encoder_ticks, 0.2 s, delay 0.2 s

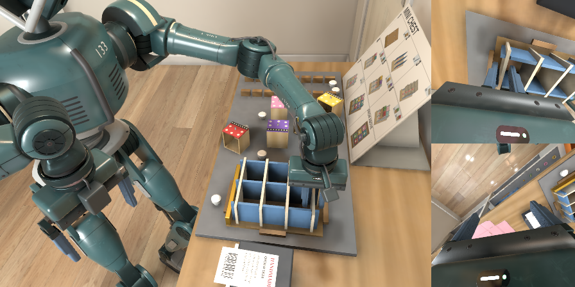R joints 111 52 -89 118 -71 99 -112, 373 -195 257, 0 0 -100, 0 100 0, 110. L joints 78 22 -79 61 -103 91 -27, 586 156 74, 0 1 -100, -91 -42 0, 24. Torso joints 364. Base. Camera 749 -303 706, -50 54 -68, 79 60 -11
3307,2640,1034,3390,1246,3175,769,110,2940,2296,1149,2747,877,3084,1746,24,364,0,0,2048

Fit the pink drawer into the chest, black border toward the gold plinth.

3307,2639,1034,3389,1246,3175,770,110,2981,2311,1165,2776,899,3133,1758,19,363,0,0,2048
